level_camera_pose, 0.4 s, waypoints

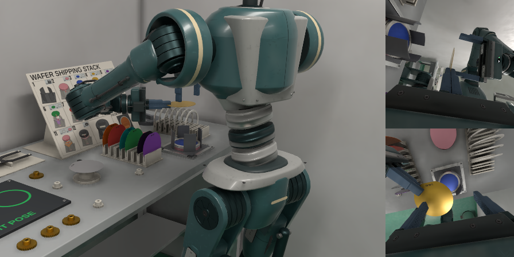R -4 333 1510, 1 100 1, 51 -1 86, 110. L -72 360 1470, 100 -1 7, -1 -100 0, 0. Base. Camera 533, 1 29 96, 100 -4 0
R499583627501600501551499586110 L482590618600499507499400500000 B500500500

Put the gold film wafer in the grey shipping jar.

L487590627600499508499400500000
